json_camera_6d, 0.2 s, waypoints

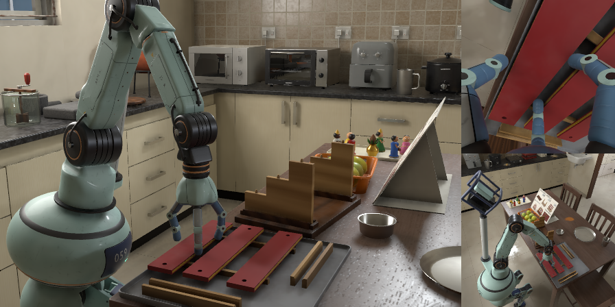R -74 193 1229, 1 97 23, 90 9 -42, 90, tips 0 -53 147, 46 26 147, -45 26 147. Base. Camera 1261, -1 -97 -24
{"arm": {"position": [-0.074, 0.193, 1.229], "rotation": [0.430, -0.211, 0.878, 0.903, 0.091, -0.421], "gripper": 0.090, "thumb": [0.000, -0.053, 0.147], "index": [0.046, 0.026, 0.147], "middle": [-0.045, 0.026, 0.147]}, "base": [0.000, 0.000, 0.000]}

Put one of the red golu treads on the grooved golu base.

{"arm": {"position": [-0.077, 0.193, 1.231], "rotation": [0.431, -0.211, 0.878, 0.903, 0.092, -0.421], "gripper": 0.090, "thumb": [0.000, -0.053, 0.147], "index": [0.046, 0.026, 0.147], "middle": [-0.046, 0.026, 0.147]}, "base": [0.000, 0.000, 0.000]}
